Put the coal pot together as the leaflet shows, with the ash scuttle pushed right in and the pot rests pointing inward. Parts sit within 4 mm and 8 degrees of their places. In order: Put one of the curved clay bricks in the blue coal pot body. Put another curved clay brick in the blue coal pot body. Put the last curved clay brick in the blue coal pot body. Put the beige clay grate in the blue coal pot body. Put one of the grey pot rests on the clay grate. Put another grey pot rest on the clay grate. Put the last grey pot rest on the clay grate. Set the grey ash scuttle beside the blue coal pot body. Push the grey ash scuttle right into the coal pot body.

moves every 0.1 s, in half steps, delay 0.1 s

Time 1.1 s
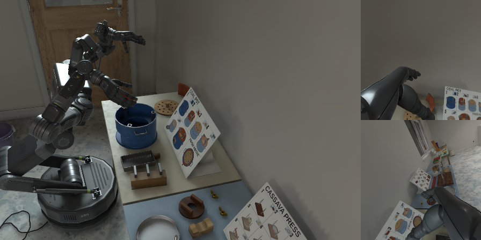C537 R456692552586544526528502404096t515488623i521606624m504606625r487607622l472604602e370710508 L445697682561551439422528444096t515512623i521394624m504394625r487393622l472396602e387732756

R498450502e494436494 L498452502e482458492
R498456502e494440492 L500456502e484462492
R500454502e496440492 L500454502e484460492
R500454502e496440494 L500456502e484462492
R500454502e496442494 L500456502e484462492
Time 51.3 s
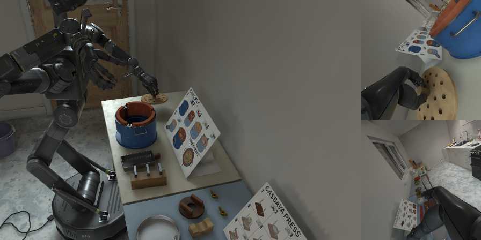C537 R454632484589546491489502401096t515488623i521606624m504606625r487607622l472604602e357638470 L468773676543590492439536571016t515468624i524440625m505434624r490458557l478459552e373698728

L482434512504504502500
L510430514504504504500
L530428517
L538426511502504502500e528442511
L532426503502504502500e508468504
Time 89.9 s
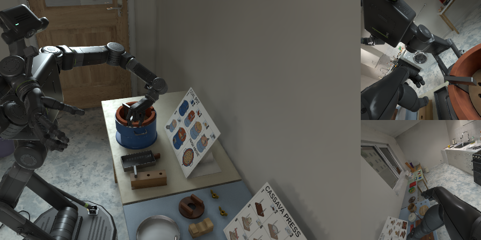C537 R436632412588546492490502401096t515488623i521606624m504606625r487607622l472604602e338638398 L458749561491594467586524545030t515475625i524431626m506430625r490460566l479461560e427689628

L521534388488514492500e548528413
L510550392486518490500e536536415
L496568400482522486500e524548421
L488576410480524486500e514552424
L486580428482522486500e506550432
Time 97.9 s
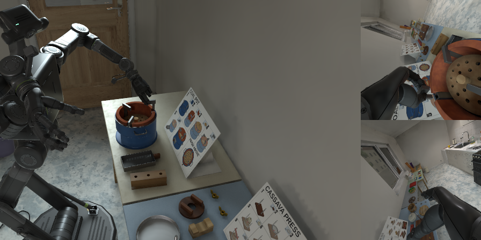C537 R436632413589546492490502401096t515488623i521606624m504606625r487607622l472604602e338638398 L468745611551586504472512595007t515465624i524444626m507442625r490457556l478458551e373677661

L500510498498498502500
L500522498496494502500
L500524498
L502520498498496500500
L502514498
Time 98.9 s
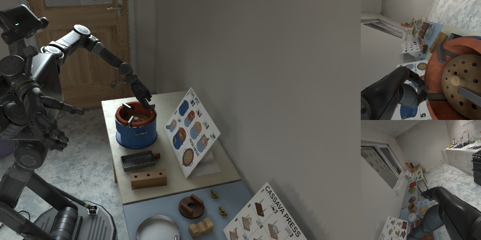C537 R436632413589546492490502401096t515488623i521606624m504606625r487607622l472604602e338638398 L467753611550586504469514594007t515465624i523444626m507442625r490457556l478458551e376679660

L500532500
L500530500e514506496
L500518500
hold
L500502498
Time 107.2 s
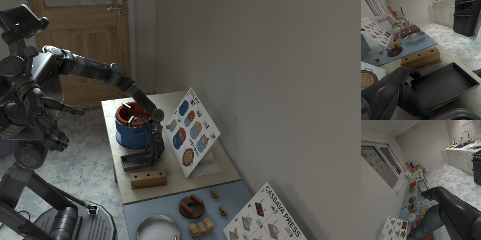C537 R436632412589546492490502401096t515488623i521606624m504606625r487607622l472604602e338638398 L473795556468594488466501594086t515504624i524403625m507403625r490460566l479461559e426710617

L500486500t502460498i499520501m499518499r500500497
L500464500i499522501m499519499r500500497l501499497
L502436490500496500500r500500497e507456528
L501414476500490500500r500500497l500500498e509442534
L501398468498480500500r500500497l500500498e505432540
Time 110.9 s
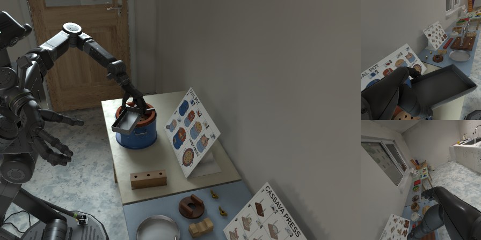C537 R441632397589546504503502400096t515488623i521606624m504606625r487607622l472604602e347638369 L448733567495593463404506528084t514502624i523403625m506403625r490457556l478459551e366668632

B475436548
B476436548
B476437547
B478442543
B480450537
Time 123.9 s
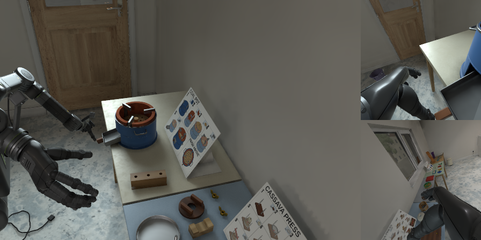C537 R456632372585546526528502404096t515488623i521606624m504606625r487607622l472604602e371638322 L392795603539591515530503405096t513512623i523394624m506394625r490459566l479461560e325700577

L532484509
L540488511t504500500
L548494513t505500500
L556496515t506499501
L558498515e546512491
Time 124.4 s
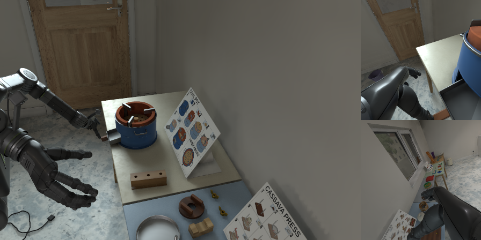C537 R456632372585546526528502404096t515488623i521606624m504606625r487607622l472604602e371638322 L401792606539591515530503405096t512514622i523394624m506394625r490459566l479461560e330701576

L556498515t506498501e546508491
L542500513t502498500
L530498509t501499500
L522498506t501500500
L520498506
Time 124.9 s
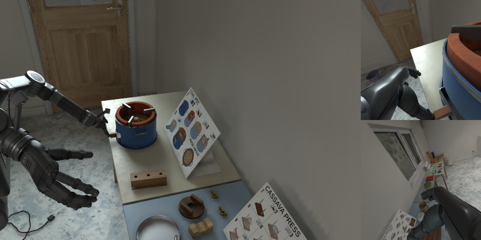C537 R456632372585546526528502404096t515488623i521606624m504606625r487607622l472604602e371638322 L411792609539591515530503405096t515512623i523394624m506394625r490459566l479461560e338703575

Lt503500500
Lt502500500
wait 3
L502500500t504499499
Lt504497500
Lt505496500
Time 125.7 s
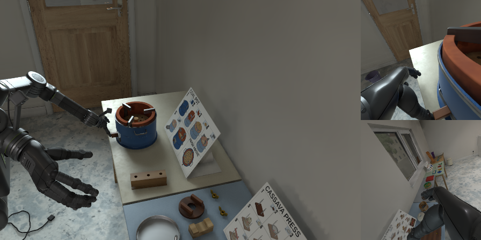C537 R456632372585546526528502404096t515488623i521606624m504606625r487607622l472604602e371638322 L412792609539591515530503405096t515511622i523394624m506394625r490459566l479461560e339703574

Lt500496501
Lt504497501
Lt501497501
Lt502499500
Lt505499500
Lt505500500
hold
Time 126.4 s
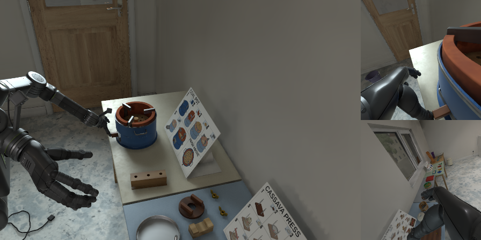C537 R456632372585546526528502404096t515488623i521606624m504606625r487607622l472604602e371638322 L412792609539591515530503405096t515509622i523394624m506394625r490459566l479461560e339703574

hold
hold
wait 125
L486492496
L468484491
L456466489t502500500
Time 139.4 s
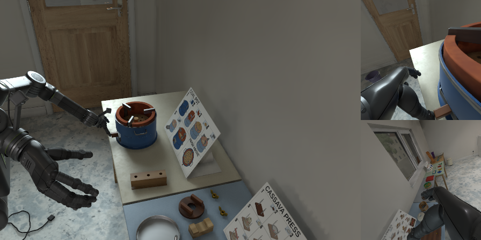C537 R456632372585546526528502404096t515488623i521606624m504606625r487607622l472604602e371638322 L409791608539591516530503405096t518509623i523394624m506394625r490459566l479461560e336702575

L460446487t497502500
L476420491t497503500
L490402496
L500400500e470448515
L502412500t499501500
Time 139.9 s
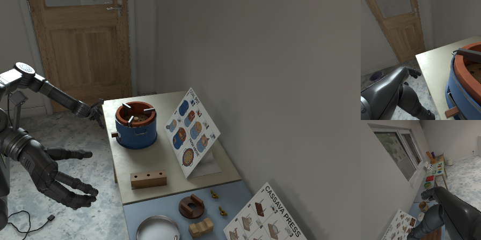C537 R456632372585546526528502404096t515488623i521606624m504606625r487607622l472604602e371638322 L404772607539591516531503405096t516512623i523394624m506394625r490459566l479461560e325692579

L504430500
L502450500
L502474502
hold
hold
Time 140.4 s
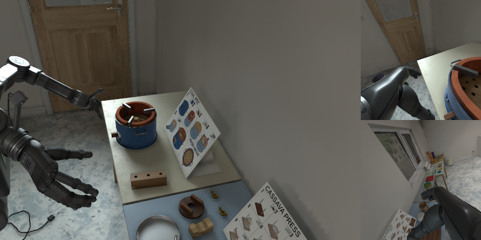C537 R456632372585546526528502404096t515488623i521606624m504606625r487607622l472604602e371638322 L404762607539591516530503405096t515513623i523394624m506394625r490459566l479461560e322687580

L502500500
hold
hold
hold
hold
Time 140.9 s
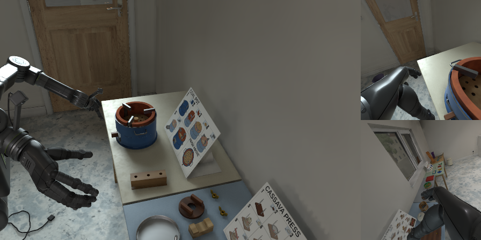C537 R456632372585546526528502404096t515488623i521606624m504606625r487607622l472604602e371638322 L404762607539591515530503405096t515513623i523394624m506394625r490459566l479461560e322687580

hold
hold
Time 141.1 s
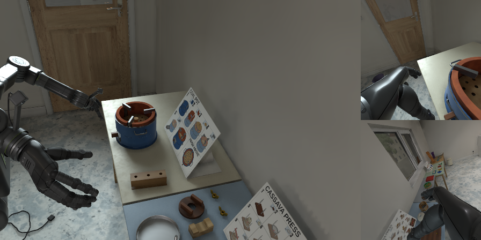C537 R456632372585546526528502404096t515488623i521606624m504606625r487607622l472604602e371638322 L404762607539591515530503405096t515513623i523394624m506394625r490459566l479461560e322687580

hold
hold
hold
hold
hold
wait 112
done
